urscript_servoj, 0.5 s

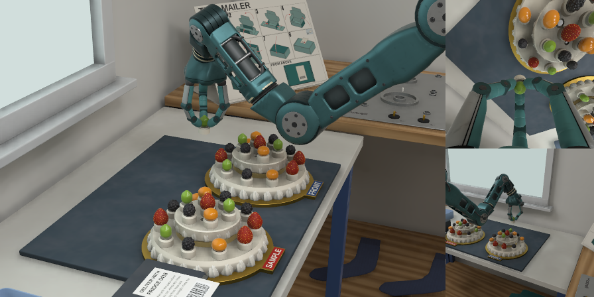R joints -8 41 94 -33 -105 -141, 589 14 156, 2 1 -100, -67 74 -1, 15, tips 0 -16 152, 14 8 152, -13 8 152. Torso joints 678. Base. Camera -253 1100 684, 54 -74 -40, -81 -59 1
servoj([-0.1412, 0.7133, 1.6349, -0.5788, -1.8381, -2.4643])
rq_move(229)
set_thumb([0.000, -0.016, 0.152])
set_index([0.014, 0.008, 0.152])
set_middle([-0.013, 0.008, 0.152])
set_torso([0.678])
set_base([0.000, 0.000, 0.0000])

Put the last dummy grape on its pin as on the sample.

servoj([0.0940, 0.5055, 2.0059, -0.7076, -1.9457, -2.3997])
rq_move(254)
set_thumb([0.000, -0.007, 0.148])
set_index([0.003, 0.002, 0.146])
set_middle([-0.002, 0.001, 0.146])
set_base([0.000, 0.000, 0.0001])
